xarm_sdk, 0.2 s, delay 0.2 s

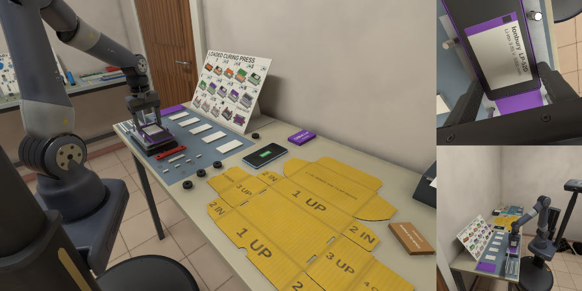R 357 -173 76, 0 0 -100, -51 86 0, 74. Base. Camera -473 -384 445, 86 -5 -51, -10 -99 -7
arm.set_servo_cartesian([356.6, -172.7, 76.0, 180.0, 0.1, -149.2])
arm.set_gripper_position(569)
base.move(0.0, 0.0, 0.0)

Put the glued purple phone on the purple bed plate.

arm.set_servo_cartesian([356.8, -173.5, 64.0, 180.0, -0.1, -149.1])
arm.set_gripper_position(518)
base.move(0.0, -0.1, 0.0)
